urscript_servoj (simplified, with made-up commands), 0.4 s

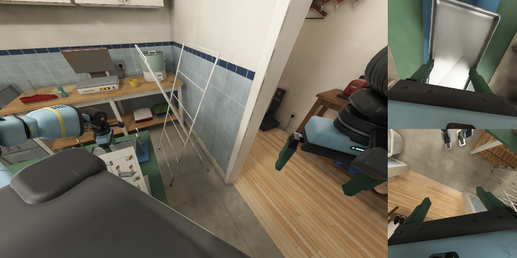R joints 102 29 -62 116 -76 114 -90, 347 -116 1193, 0 0 -100, 0 100 0, 110. L joints 86 89 -98 85 -88 68 -49, 323 639 909, -2 0 -100, -70 -71 1, 84. Torso joints 505. Base. Head 27 40. Camera 106 39 1440, 68 35 -64, 45 -89 0
right: servoj([1.7743, 0.5143, -1.0899, 2.0296, -1.3235, 1.9979, -1.5672])
right: rq_move(0)
left: servoj([1.5062, 1.5595, -1.7186, 1.4805, -1.5414, 1.1955, -0.8600])
left: rq_move(59)
set_torso([0.505])
set_base([0.000, 0.000, 0.0000])
set_head([0.4713, 0.6973])

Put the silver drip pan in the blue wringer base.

left: servoj([1.4397, 1.5164, -1.7529, 1.4344, -1.5262, 1.0897, -0.8420])
left: rq_move(51)
set_base([0.000, 0.000, -0.0002])
